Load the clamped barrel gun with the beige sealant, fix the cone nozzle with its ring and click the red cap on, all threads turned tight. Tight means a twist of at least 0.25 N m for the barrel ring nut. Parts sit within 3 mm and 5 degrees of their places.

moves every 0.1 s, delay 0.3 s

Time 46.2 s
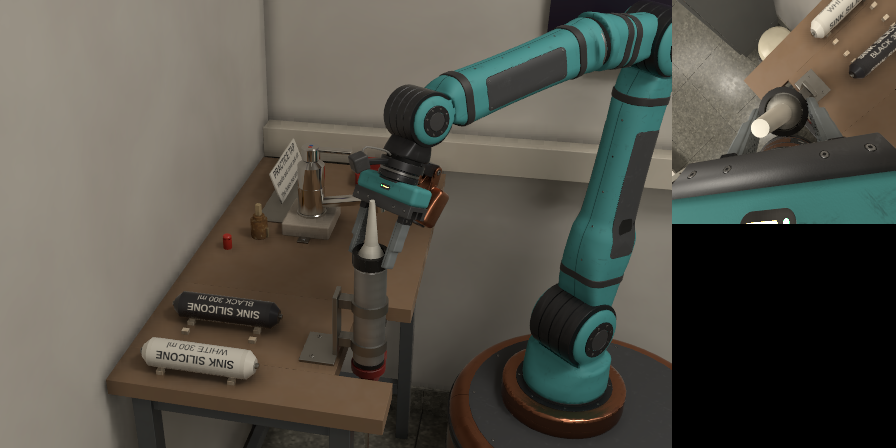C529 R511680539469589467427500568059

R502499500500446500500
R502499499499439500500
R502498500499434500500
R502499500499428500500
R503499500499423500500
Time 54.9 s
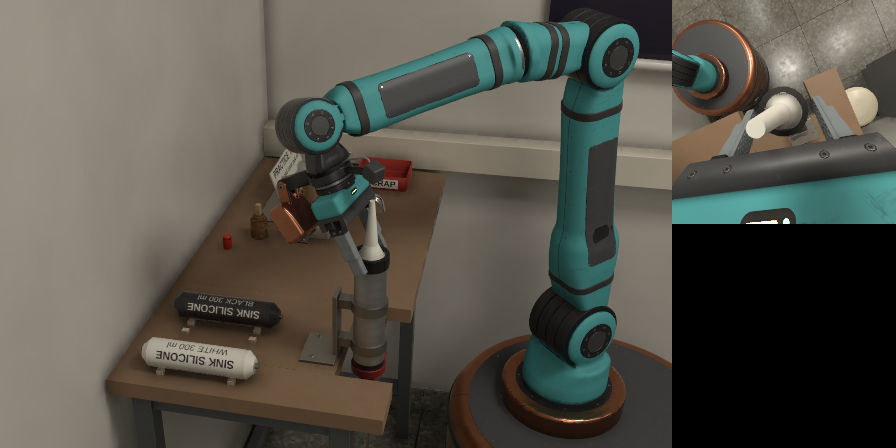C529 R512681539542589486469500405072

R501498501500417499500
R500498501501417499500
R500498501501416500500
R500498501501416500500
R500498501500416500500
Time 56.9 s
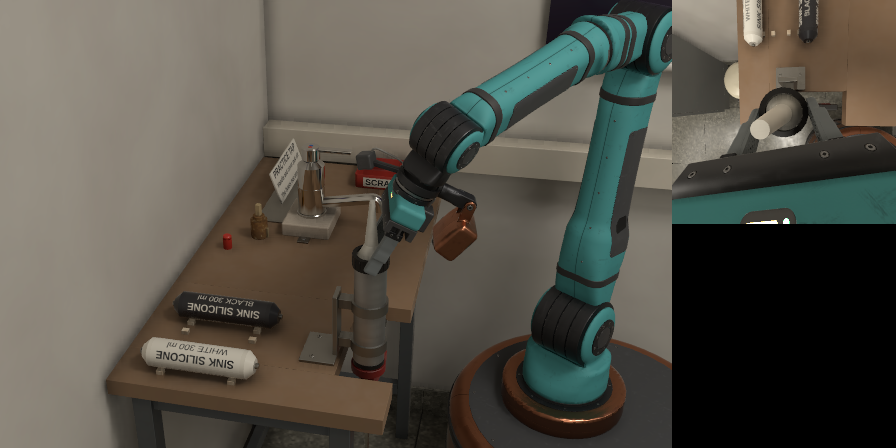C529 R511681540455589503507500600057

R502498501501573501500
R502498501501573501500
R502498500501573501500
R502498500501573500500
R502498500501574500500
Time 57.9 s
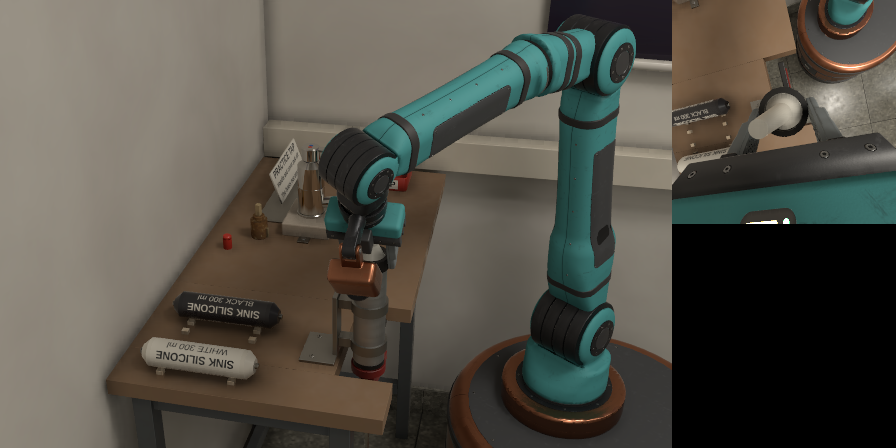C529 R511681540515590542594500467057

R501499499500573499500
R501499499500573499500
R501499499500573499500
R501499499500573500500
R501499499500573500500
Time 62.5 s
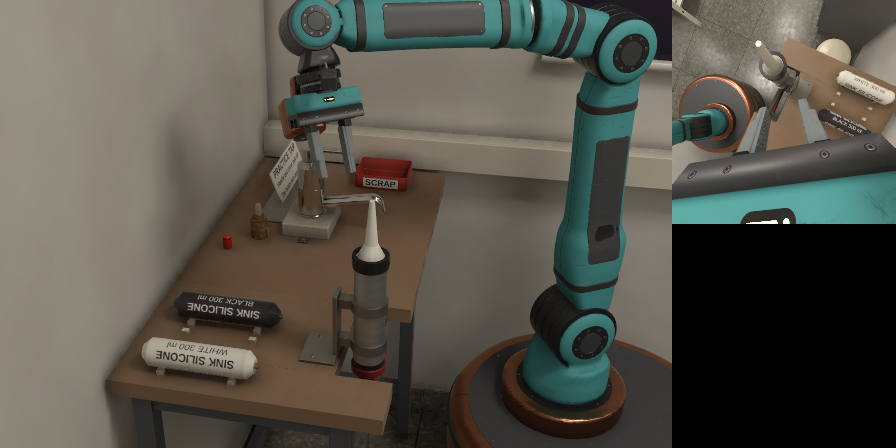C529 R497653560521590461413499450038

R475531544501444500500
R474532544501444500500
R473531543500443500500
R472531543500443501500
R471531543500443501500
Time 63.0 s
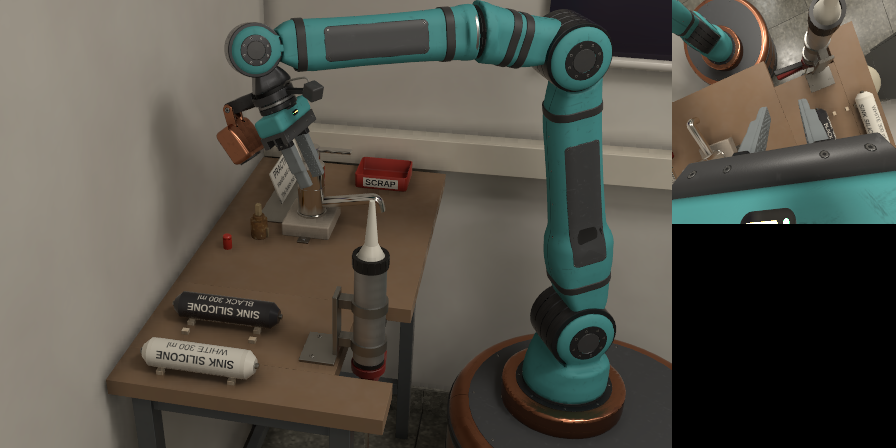C529 R487664576541590486469499405038

R470531543500444501500
R469531543501444501500
R468531542501443501500
R467531542500443501500
R467530541500443501500
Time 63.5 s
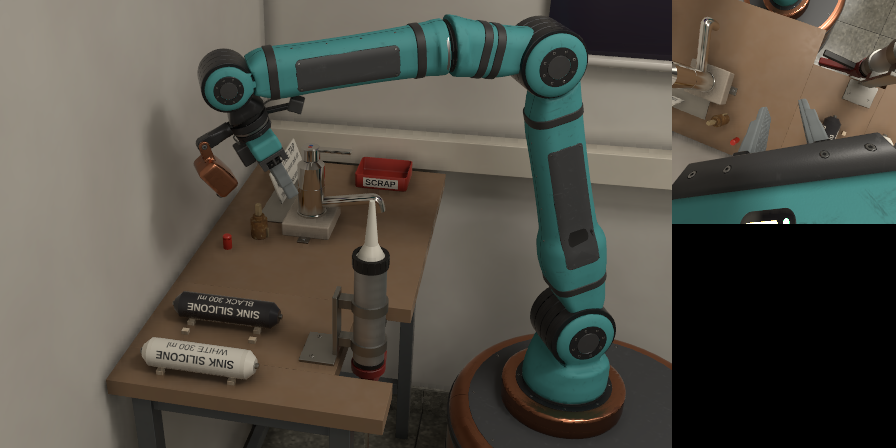C529 R476676593539591517542499409038

R467531540499443500500
R466531539500443501500
R466531538499443501500
R466531537499444501500
R467532536499445501500
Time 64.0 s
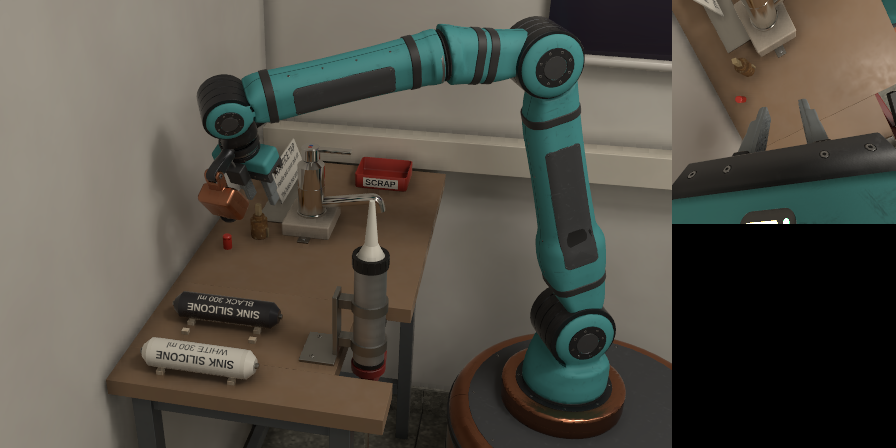C529 R464687607520591537589499454038

R468532534499447501500
R473533528499455502500
R480532521500464502500
R488528513500477502500
R494521507500487501500
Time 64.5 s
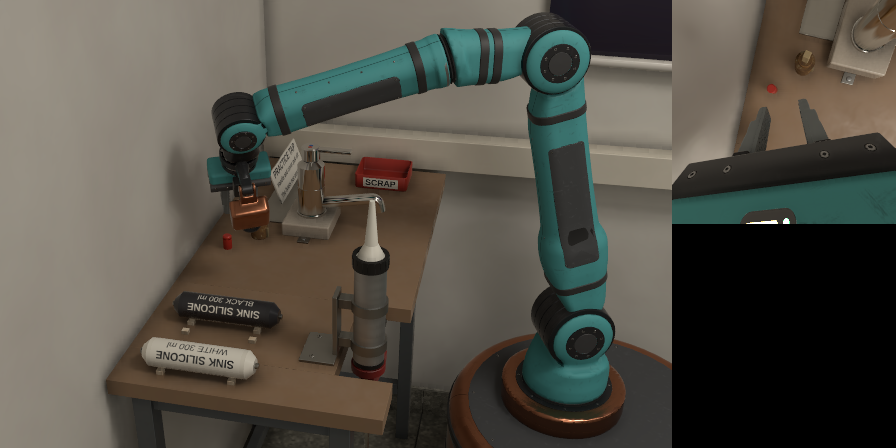C529 R449701622489591539595498532038

R498513503
hold
hold
hold
hold
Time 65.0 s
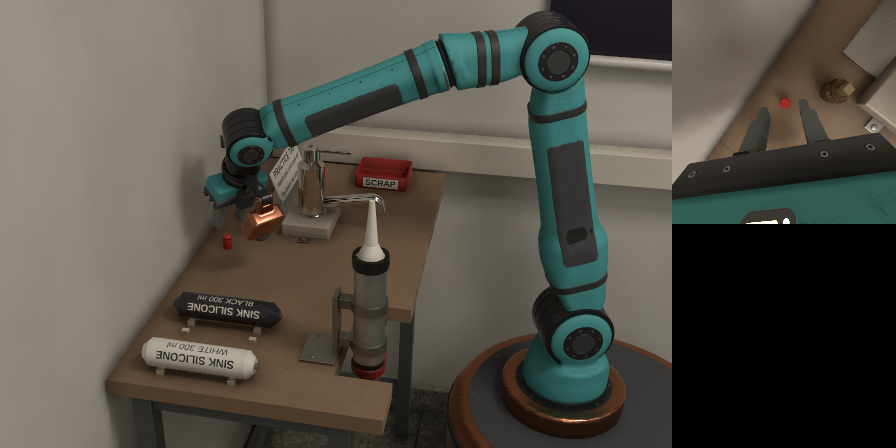C529 R444712627476591533579499561038

R500501501
R500505501
R499512502
R499517503
R498521504500500501500
R498523504
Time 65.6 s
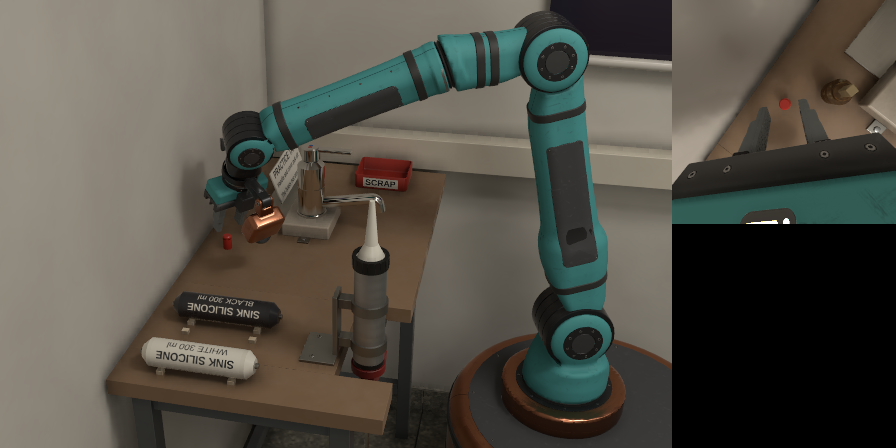C529 R443713628476591532579500561038

R499520504
R499515503
R500508502
hold
hold
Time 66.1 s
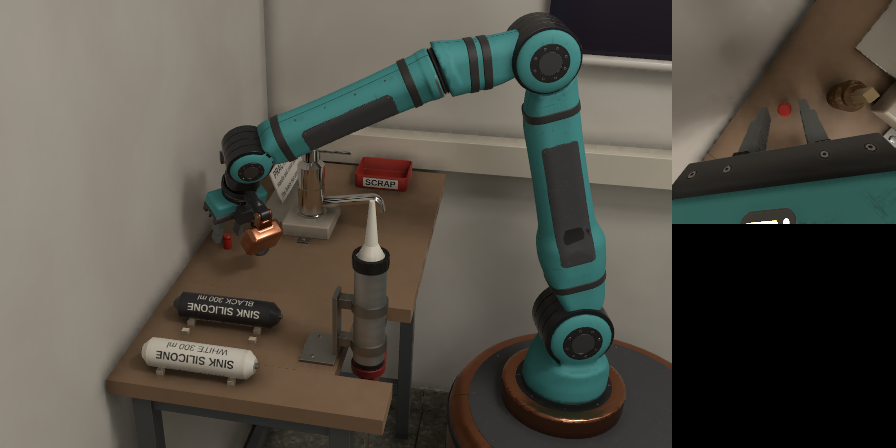C529 R442721629475591533579500561038

R501499500500500500462
hold
hold
hold
hold
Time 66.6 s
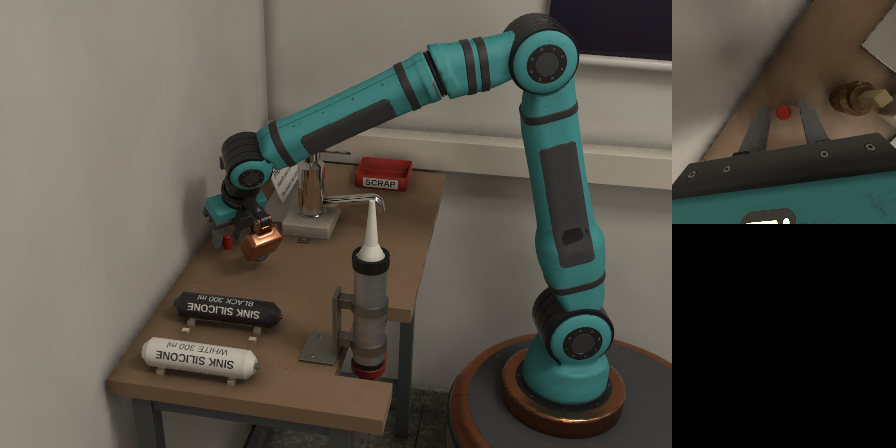C529 R442723629475591533579500561035

hold
R502493500
R502485499
R505472495
R510460488
R518450477
R527445466
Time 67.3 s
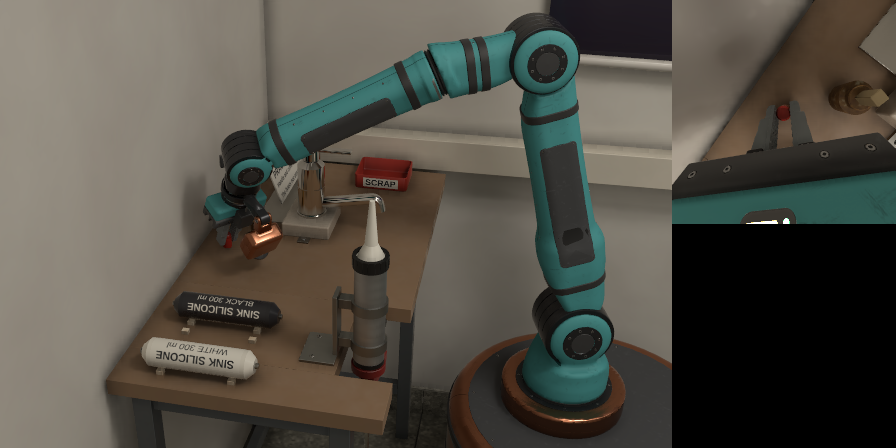C529 R442722629475591533579500561017

R535443457
R539443450
R542443447
R543443446
R543444445
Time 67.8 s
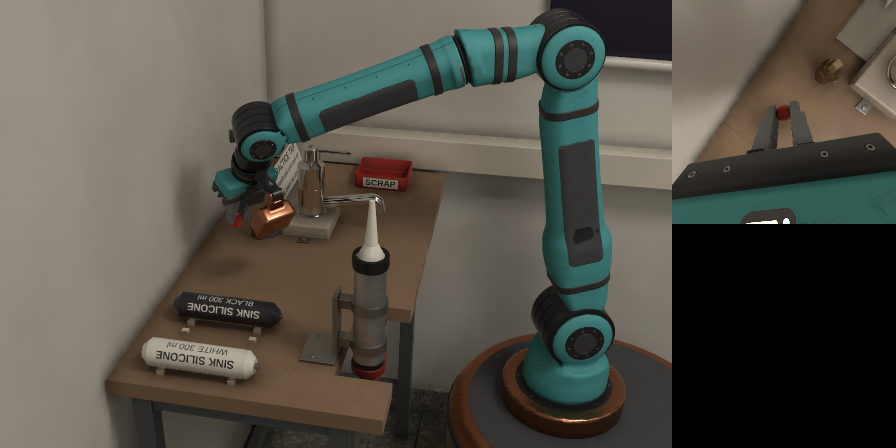C529 R450703618475591533579500561017

R543443445
R543444445
R543444445
R543444445
R543444444
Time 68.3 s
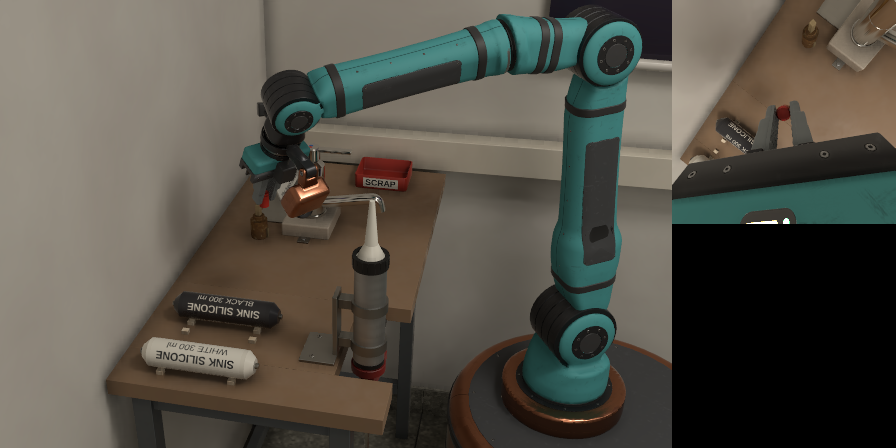C529 R464684600475591533579500561017

R543444444
R544445444
R545449443
R546456441500500500500
R548468437
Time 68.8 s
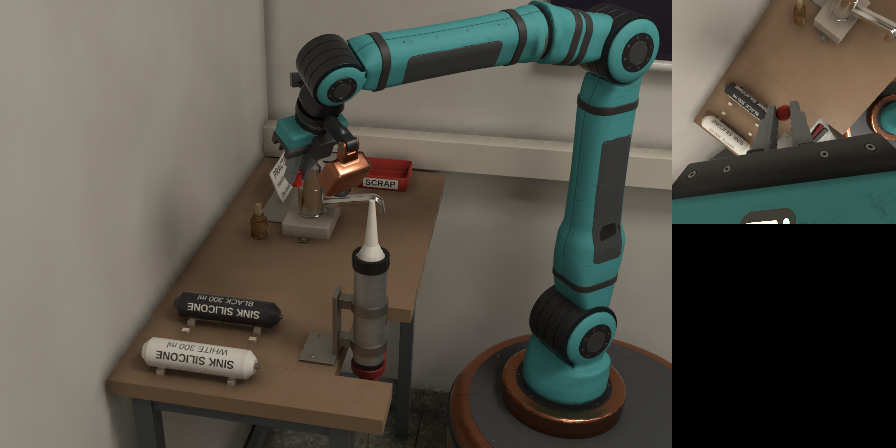C529 R480663579475591533579500561017

R549480435
R548491438
R543498445
R533503459
R522505472
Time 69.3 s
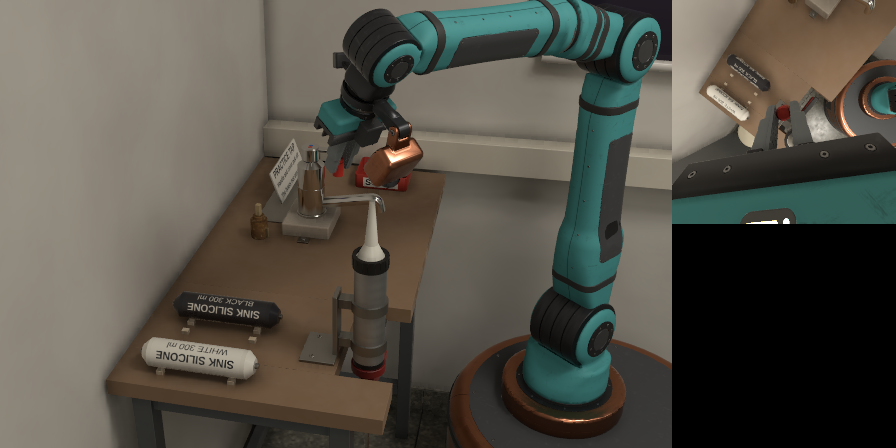C529 R500647554474591533579500561017

R512504485
hold
hold
hold
R502499500
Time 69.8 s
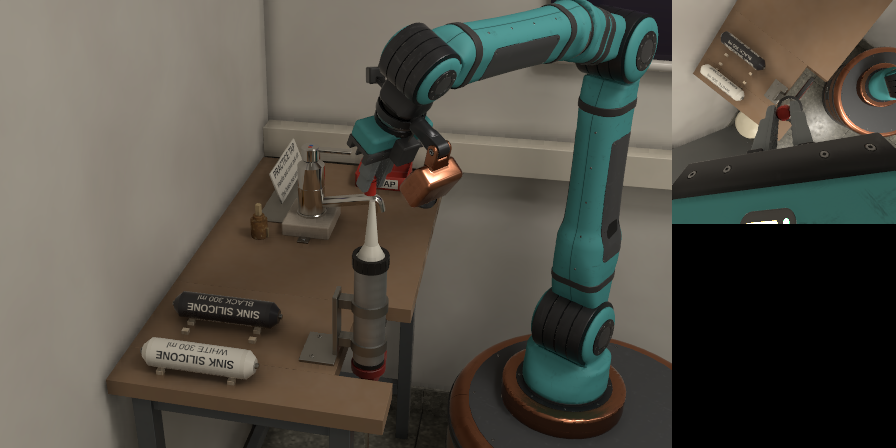C529 R510648541475591533579500561017

hold
R502500500
R502502500
R502505499
R502510499
R502514499
R502517499
R502518500
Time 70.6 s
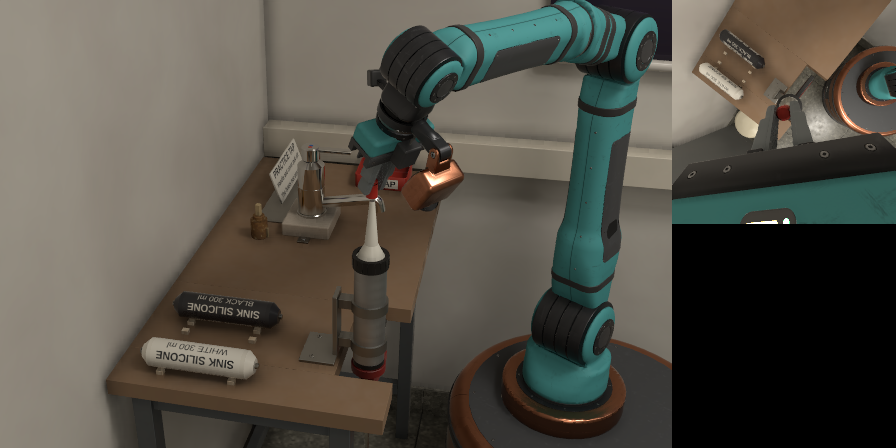C529 R511649540475591533579500561017

R502518500
R502516500
R501514500
R501513499
hold
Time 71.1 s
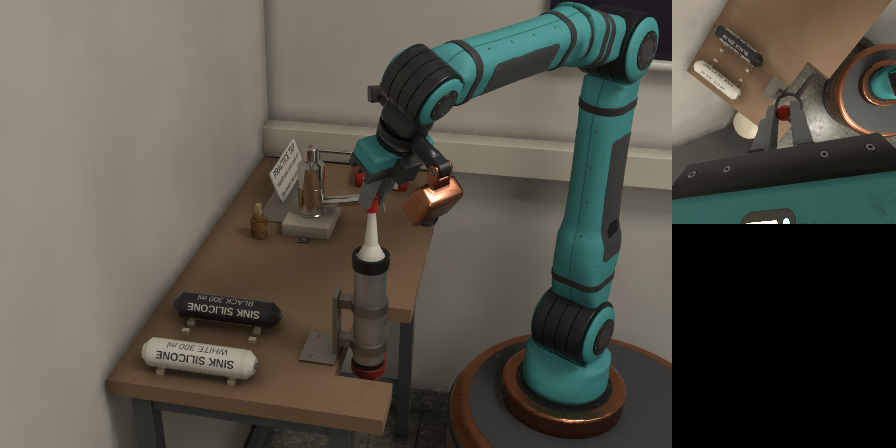C529 R511656540475591533579500561017

hold
hold
R501507499
R501501499500500499523
R501500499
hold
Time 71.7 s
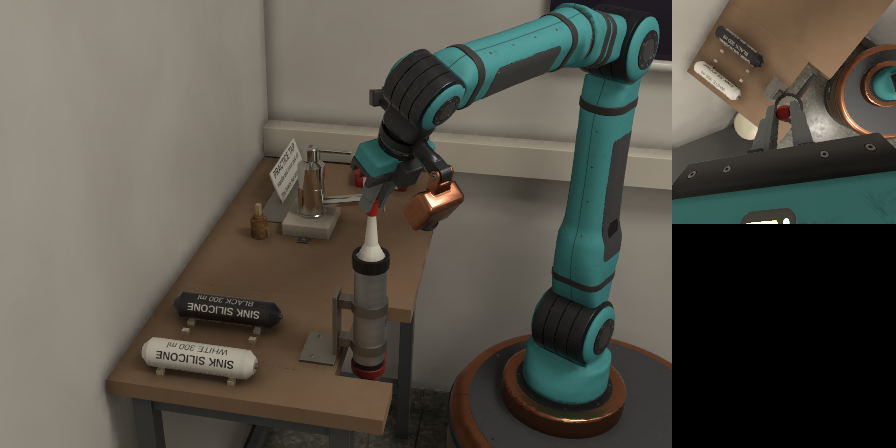C529 R511656540474591533579501561017

R502495501
R502495502499500500525
R502491501
R502485501500500500537
R505470500
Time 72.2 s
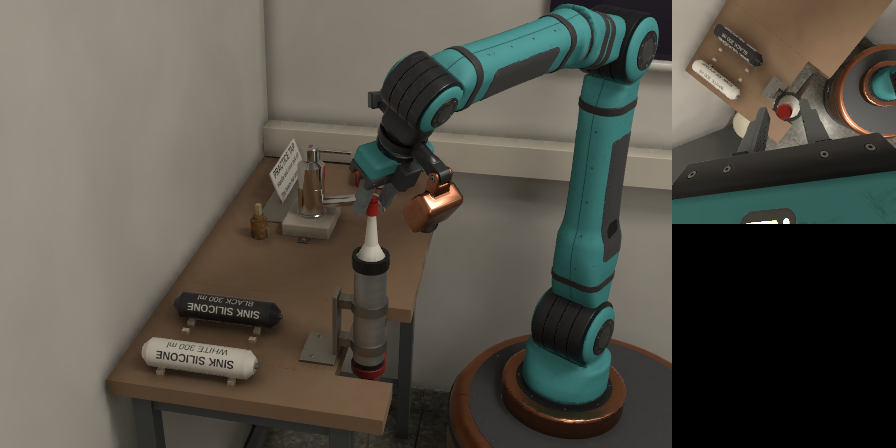C529 R511657540474591533579500561050

R509456500500500500524
R515443499
R520438500
R520445500
R517458500
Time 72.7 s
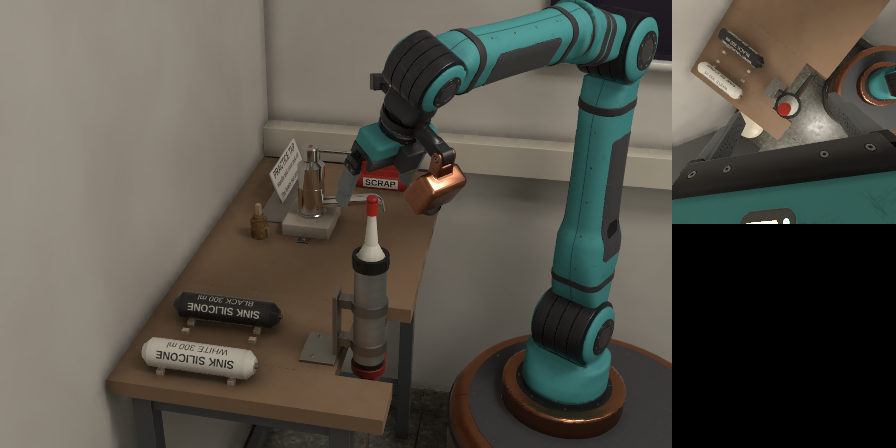C529 R512648540475591533579500561110

R511474500
hold
hold
hold
hold
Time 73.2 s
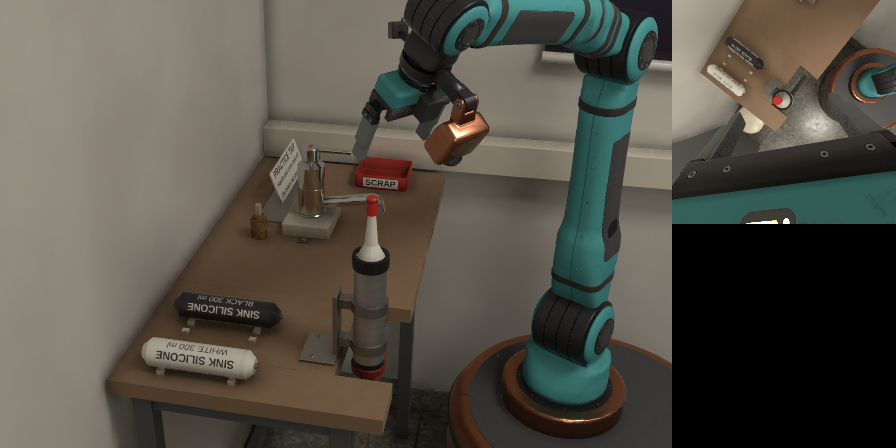C529 R518631540475591533579500561110

hold
hold
hold
hold
hold
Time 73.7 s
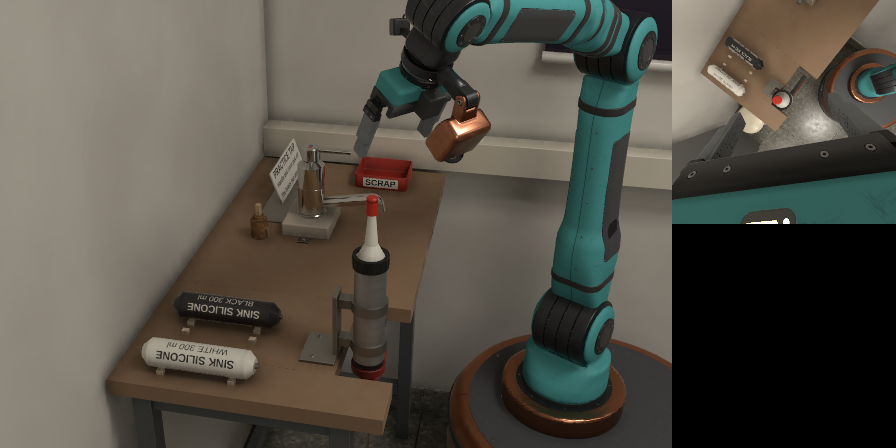C529 R518630540475591533579500561110

hold
hold
hold
hold
hold
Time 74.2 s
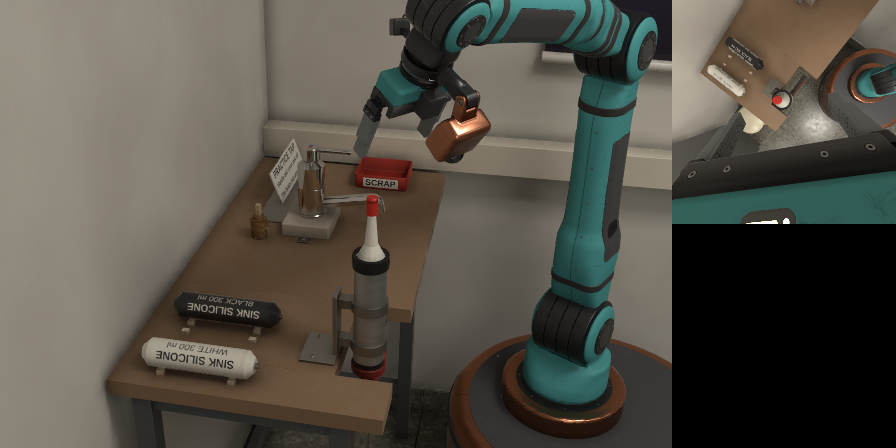C529 R518630540475591533579500561110

done
